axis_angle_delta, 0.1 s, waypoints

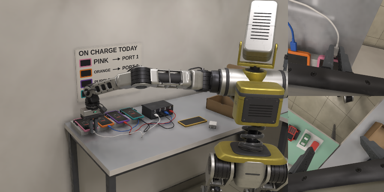R 290 -281 1139, 0 0 -100, 0 100 0, 110. L 36 733 859, 0 0 -100, -63 78 0, 11. Base. Camera -1275 361 1518, 94 9 -33, 10 -99 2

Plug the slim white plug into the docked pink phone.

right position: 0.0 0.0 0.0
left position: 1.1 0.6 0.0; rotation: 0.63 0.26 0.73 0.4; gripper: 0.0
base: 0.0 0.0 0.0
